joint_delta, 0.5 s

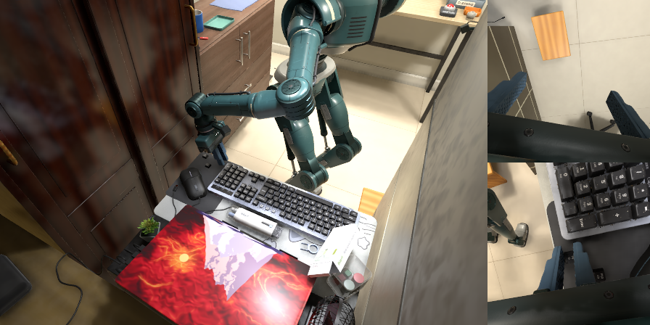R joints 74 48 124 104 -73 -93 2, 43 -570 25, 32 12 -94, 34 -94 0, 14. L joints -43 136 29 109 117 -60 40, 432 279 189, 0 0 -100, 0 100 0, 110. Torso joints 356. Base. Camera 615 -993 753, -51 46 -72, 67 74 0

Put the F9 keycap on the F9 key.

R522485446524486466507498
